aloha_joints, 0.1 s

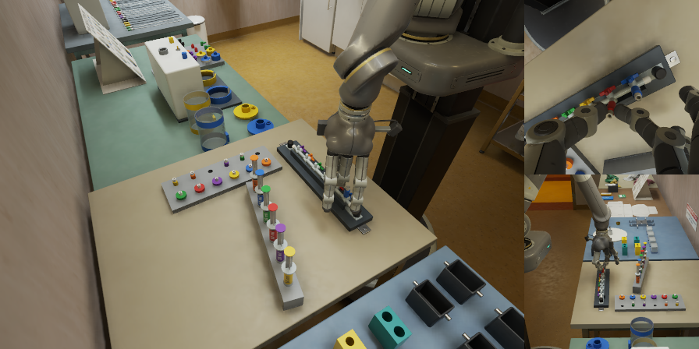R joints -46 30 -14 129 3 29 -47, 396 208 88, -1 -6 -100, 44 90 -6, 7, tips 0 -17 175, 30 94 176, 0 13 178, -30 94 176. Torso joints 869. Base. Camera 727 634 599, -22 -68 -70, -94 34 -4
[-0.804, 0.520, -0.242, 2.249, 0.060, 0.503, -0.825, 0.05, 0.000, -0.017, 0.175, 0.030, 0.094, 0.176, 0.000, 0.013, 0.178, -0.030, 0.094, 0.176, 0.869, 0.000, 0.000, 0.000]

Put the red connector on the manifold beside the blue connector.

[-0.846, 0.541, -0.272, 2.226, 0.024, 0.543, -0.794, 0.00, 0.000, -0.011, 0.173, 0.030, 0.094, 0.177, 0.000, 0.002, 0.173, -0.030, 0.094, 0.176, 0.869, 0.000, 0.000, 0.000]
